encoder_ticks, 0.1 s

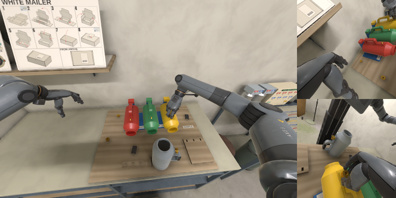R joints 61 53 -59 77 114 -91 -98, 563 -209 197, 2 -1 -100, -64 77 -2, 23, tips 17 31 122, 26 72 125, 6 70 125, -13 40 65. L joints 5 86 0 118 86 -60 5, 539 364 337, 0 1 -100, -91 42 0, 87, tips 17 5 123, 28 -98 125, 6 -99 125, -17 -99 121. Torso joints 781. Base. Head -5 41. Camera 135 -7 724, 75 -6 -66, -9 -100 0
2739,2655,1377,2923,3347,1014,937,23,17,31,122,26,72,125,6,70,125,-13,40,65,2109,3028,2054,3391,3024,1368,2107,87,17,5,123,28,-98,125,6,-99,125,-17,-99,121,781,0,0,2048,1992,2518

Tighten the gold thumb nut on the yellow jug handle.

2765,2606,1363,2874,3321,922,816,1,22,68,103,24,51,118,6,49,115,-13,41,62,2106,3030,2057,3394,3024,1368,2109,87,17,6,124,28,-99,125,6,-98,125,-17,-99,121,781,0,0,2048,1993,2518
